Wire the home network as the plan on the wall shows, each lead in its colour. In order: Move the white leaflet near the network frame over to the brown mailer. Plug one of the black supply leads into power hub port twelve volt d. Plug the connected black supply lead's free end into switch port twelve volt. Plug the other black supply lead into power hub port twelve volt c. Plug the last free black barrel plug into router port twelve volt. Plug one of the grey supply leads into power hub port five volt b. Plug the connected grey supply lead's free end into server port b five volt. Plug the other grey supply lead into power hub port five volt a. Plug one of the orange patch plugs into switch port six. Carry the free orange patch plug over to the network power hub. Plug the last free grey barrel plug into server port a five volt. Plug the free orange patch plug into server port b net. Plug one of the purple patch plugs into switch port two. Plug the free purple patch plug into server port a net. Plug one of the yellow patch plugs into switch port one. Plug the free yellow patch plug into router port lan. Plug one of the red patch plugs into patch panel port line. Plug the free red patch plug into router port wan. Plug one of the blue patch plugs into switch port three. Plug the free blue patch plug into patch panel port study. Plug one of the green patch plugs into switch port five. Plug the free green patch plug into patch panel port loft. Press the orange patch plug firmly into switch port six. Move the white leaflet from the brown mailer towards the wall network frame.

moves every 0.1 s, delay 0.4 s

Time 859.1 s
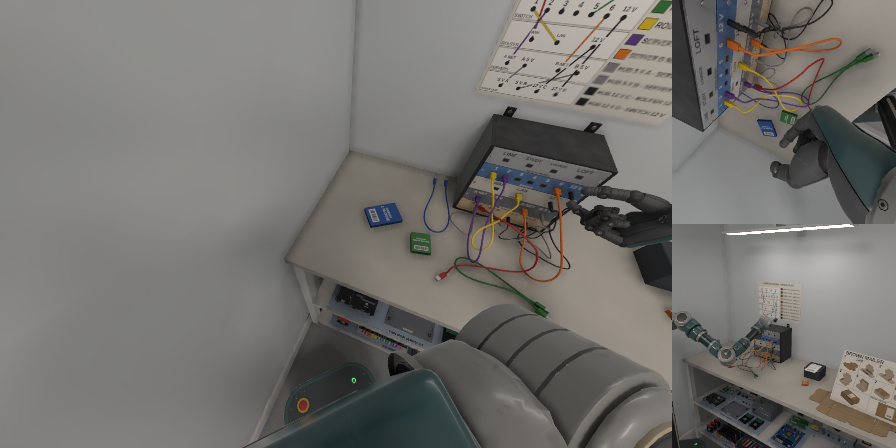C555 R615584323421507561509600500012t515528625i515566625m507543574r490540566l479539559e607595234

hold
Rt500495501i500507502
Rt500482502i499520502
Rt500469500i500532499
Rt501467497i501530496
Rt500477496i501519496
hold
Rt500496499
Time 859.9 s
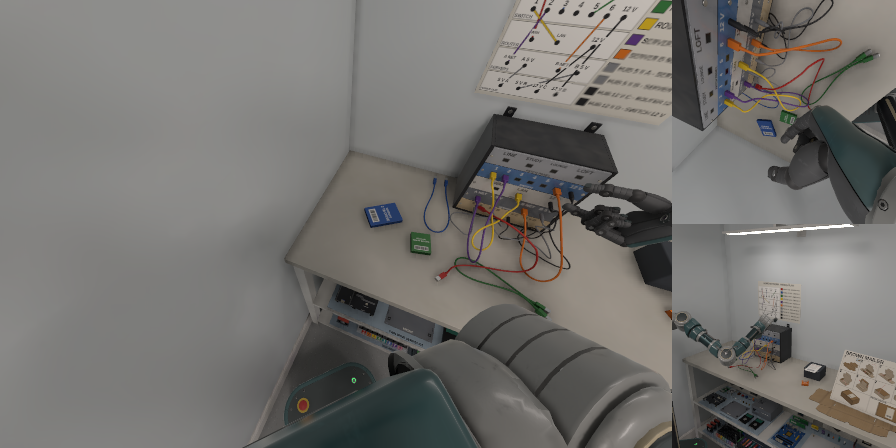C555 R615584323421507561509600500031t515516627i514580628m506544574r490540566l479539559e607594234

Ri500501500
Rt500506502i500495502
R496502500502497498500t500513502i500485502e501496496
R492506499506493496500t500515501i500483498e501494491
R489510498509490494500t500511498i500488494e499498491
R487512497511488492500t500507494i500491487
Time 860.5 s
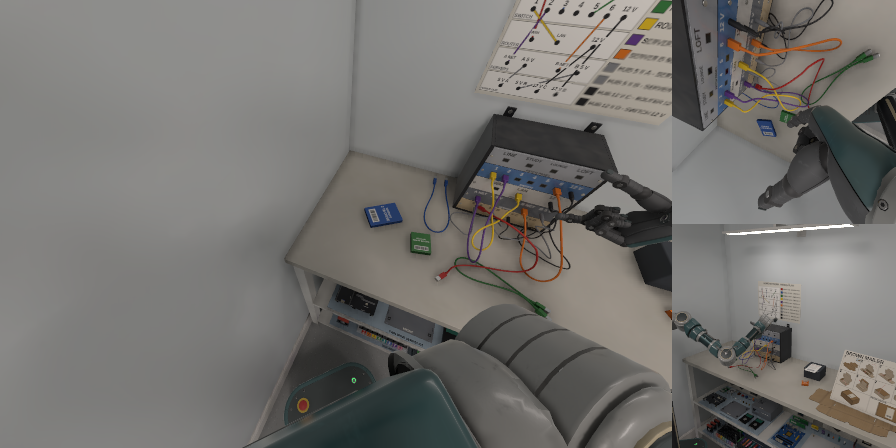C555 R615584323421507561509600500073t515487623i515606623m506544574r490540566l479539559e607594234

R486513497512486491500t500509487i501489485
R486513498512486491500t501510485i501490490
R486513498512486491500t501510488i501490496
R486513497512486491500t501512494i501490499
R486513497512486491500t501510498i501495500
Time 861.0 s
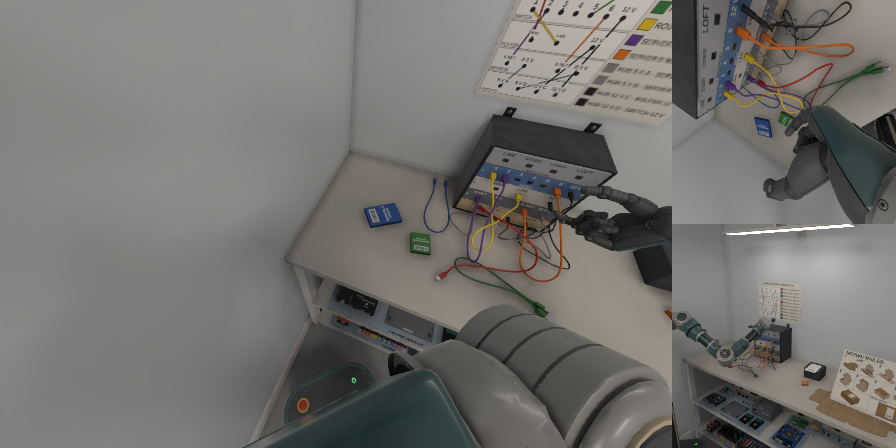C555 R612588322415507552516598513043t515506622i515584618m506544574r490540566l479539559e606594231

R486512497512487491500t501508500i500498500
R485512498512487491500t500500499i501497499m500500499r500500499
R485512498512486491500t499494500i500499500m499500500r499500500e500498494
R486512498511486491500t500499500i500498500e502495493
R487512498511486491500t501503500
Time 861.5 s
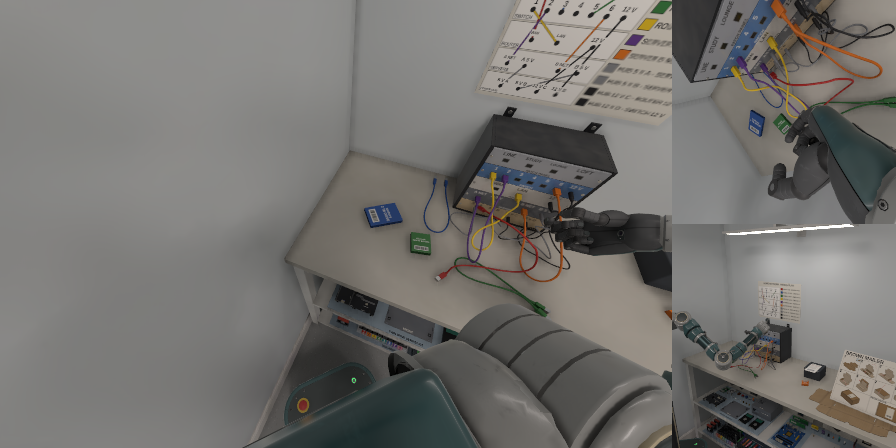C555 R605595320406512531524589539018t517523607i517568608m506544574r490540566l479539559e602600231

R487512499512486492500
R487513499512486492500t500503499i500498499m501500500r501500500
R488513499512487491500t500508497i501491496m501500498r501500498l500500499
R488513500512487491500t500502500i500499500m501500500r501500500l501500500
R488513500512486492500t500504499i500497499m500500499r500500499l500500499
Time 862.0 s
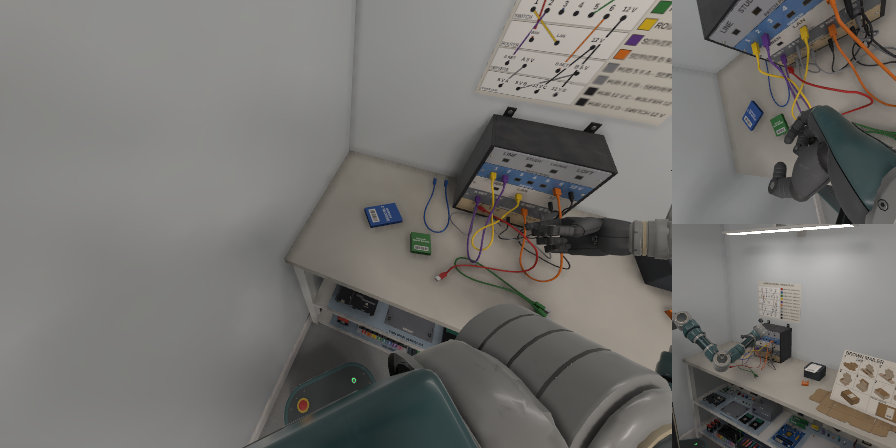C555 R598601318403523511524575562016t517524607i517566608m506543574r490540566l479539559e601601229

R488514500512485493500t500498502i499504502m500500501r499500501l500500501
R488514501512485493500
R488515501511485493500t500498501r500500501
R488515501511485494500
R489516502511484494500
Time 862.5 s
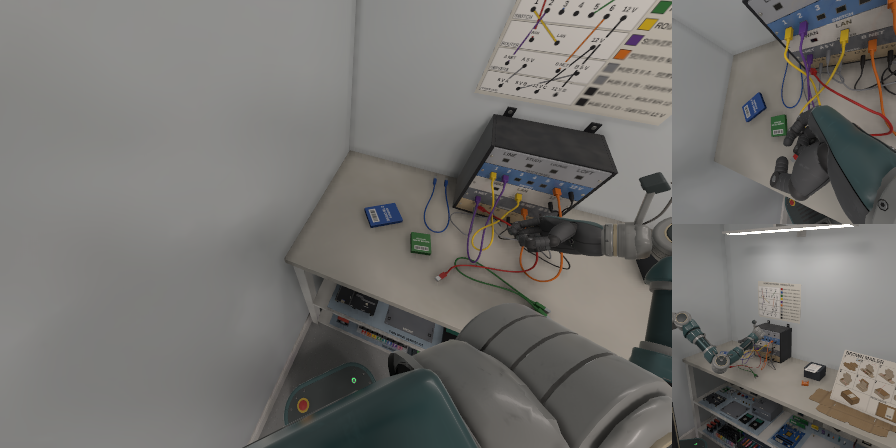C555 R592609317407536494516556581008t517530605i518562607m507543573r491540565l479539559e598605230

R490516502511484494500
R490516503512484494500
R490516503512485494500
R490516503512485494500
R490516503511485494500
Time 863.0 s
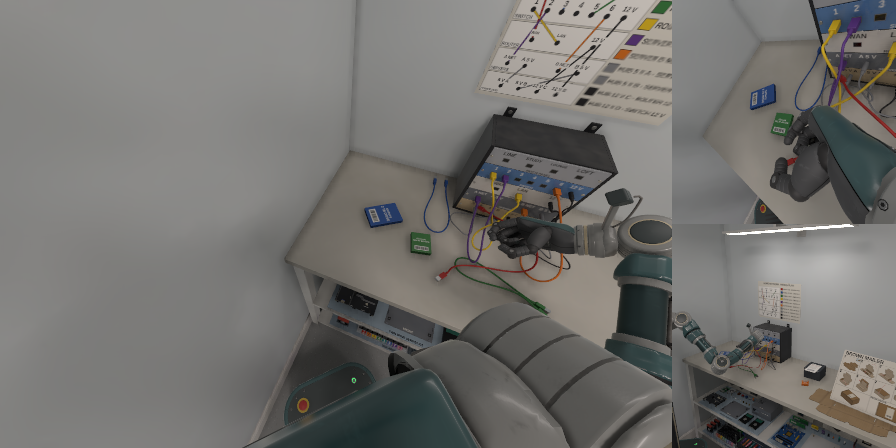C555 R587617317416549478497537593010t517529606i518565608m507543574r490540566l479539560e596608233

R490516502511484493500
R491515503511484493500
R491515502512485494500
R492514502512485494500
R492512502511485494500
